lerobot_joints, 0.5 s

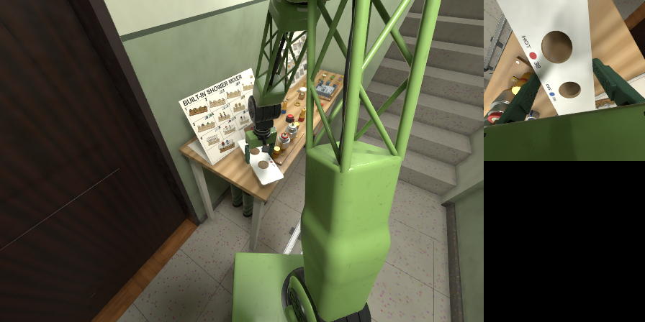R joints -16 22 138 -1 20 -7, 542 140 66, 0 0 -100, -40 92 0, 95. Torso joints 573. Camera 17 197 641, 66 2 -75, 3 -100 0
{"j1.pos": -16.2, "j2.pos": 22.1, "j3.pos": 138.2, "j4.pos": -0.7, "j5.pos": 19.6, "j6.pos": -6.9, "grip.pos": 92, "t1.pos": 572.6}

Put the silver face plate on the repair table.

{"j1.pos": -17.1, "j2.pos": 25.9, "j3.pos": 142.2, "j4.pos": -0.5, "j5.pos": 11.9, "j6.pos": -23.9, "grip.pos": 82, "t1.pos": 572.7}
